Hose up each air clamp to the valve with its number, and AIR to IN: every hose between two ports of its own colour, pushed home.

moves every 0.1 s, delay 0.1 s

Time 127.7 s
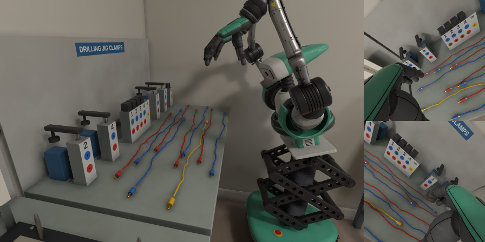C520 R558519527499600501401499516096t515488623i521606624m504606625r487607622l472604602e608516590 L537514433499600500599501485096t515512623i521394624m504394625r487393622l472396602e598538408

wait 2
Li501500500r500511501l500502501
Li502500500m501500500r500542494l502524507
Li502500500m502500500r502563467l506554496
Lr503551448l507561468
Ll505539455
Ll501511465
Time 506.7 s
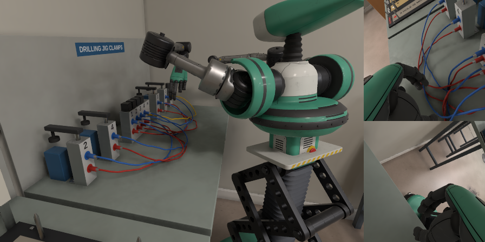C520 R556577555475595482597526503025t515527624i524566626m507567625r490540566l479539560e621519533 L492555496490597521510480597054t515487624i523419625m506418625r490460566l479461559e480505431

L506492498
hold
hold
hold
hold
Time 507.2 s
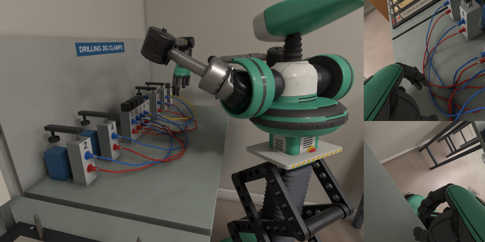C520 R556577555475595482597525503025t515527624i524566626m507567625r490540566l479539560e621519533 L494552495490597521510480597055t515488624i523419625m506418625r490460566l479461559e482502431

hold
hold
hold
hold
hold
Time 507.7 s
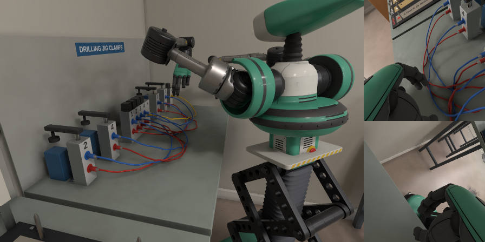C520 R556577555475595482597525503025t515527624i524566626m507567625r490540566l479539560e621519533 L495552495490597521510480597055t515488624i523419625m506418625r490460566l479461559e482502431

hold
hold
hold
hold
hold
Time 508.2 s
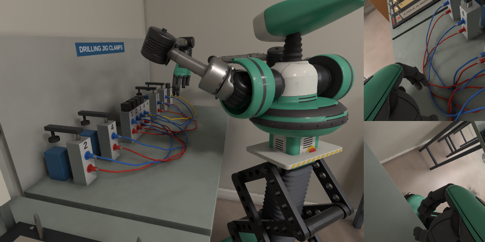C520 R556577555475595482597525503025t515527624i524566626m507567625r490540566l479539560e621519533 L495552495490597521510480597055t515488624i523419625m506418625r490460566l479461559e482502431

done
